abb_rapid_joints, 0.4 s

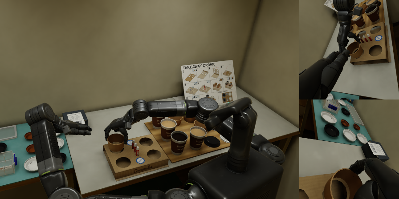R joints 104 -2 -94 64 81 -57 31, 578 161 98, 0 0 -100, 76 65 0, 77, tips 15 3 124, 24 95 125, 6 95 125, -10 42 56, -22 41 51. L joints 98 63 -59 72 111 -98 -47, 502 399 220, 0 0 -100, -43 90 0, 30, tips 56 -104 75, 26 -143 96, 4 -153 102, -18 -145 97, -40 -123 85. Torso joints 222. Base. Camera -311 611 933, 70 -49 -51, -54 -84 7
T_ROB_R: MoveAbsJ [104.4,-2.2,-93.6,64.4,80.6,-56.9,31.1], vmax, fine, tool0;
T_ROB_R: g_MoveTo 77.1;
T_ROB_R: Set_thumb [14.8,3.0,124.5];
T_ROB_R: Set_index [23.5,95.5,125.5];
T_ROB_R: Set_middle [5.8,94.7,125.4];
T_ROB_R: Set_ring [-9.7,42.0,56.3];
T_ROB_R: Set_little [-21.7,41.0,50.7];
T_ROB_L: MoveAbsJ [98.3,62.7,-58.9,71.8,110.6,-98.2,-47.1], vmax, fine, tool0;
T_ROB_L: g_MoveTo 29.6;
T_ROB_L: Set_thumb [55.7,-103.7,74.9];
T_ROB_L: Set_index [26.2,-143.2,96.4];
T_ROB_L: Set_middle [4.2,-153.5,102.2];
T_ROB_L: Set_ring [-17.7,-144.5,97.5];
T_ROB_L: Set_little [-40.4,-122.6,84.9];
Set_torso [221.7];
Set_base [0.0,0.0,0.0];

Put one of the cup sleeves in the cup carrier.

T_ROB_R: MoveAbsJ [104.4,-1.7,-93.7,65.3,80.4,-57.0,31.7], vmax, fine, tool0;
T_ROB_R: g_MoveTo 62.1;
T_ROB_R: Set_thumb [15.1,14.1,124.7];
T_ROB_R: Set_index [22.9,89.0,126.4];
T_ROB_R: Set_middle [5.8,89.9,125.4];
T_ROB_R: Set_ring [-9.8,41.4,56.7];
T_ROB_R: Set_little [-21.2,40.5,51.2];
T_ROB_L: g_MoveTo 29.2;
T_ROB_L: Set_thumb [55.3,-104.0,74.6];
T_ROB_L: Set_index [26.0,-143.4,96.2];
T_ROB_L: Set_middle [4.0,-153.1,102.4];
T_ROB_L: Set_little [-40.5,-122.6,84.8];
Set_base [0.0,0.1,0.0];
